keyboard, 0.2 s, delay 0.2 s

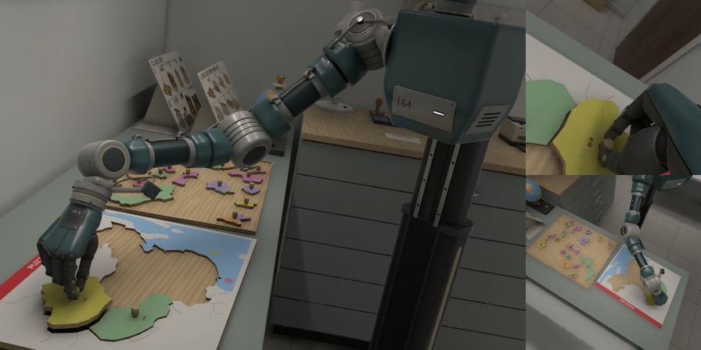R -243 512 752, 1 100 -2, -25 -1 -97, 2, tips 15 33 124, 16 57 126, 7 45 65, -10 42 58, -22 41 52. Base. Camera 564, 5 33 94, 99 -14 0

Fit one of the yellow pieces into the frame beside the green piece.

> a1 f3 x2
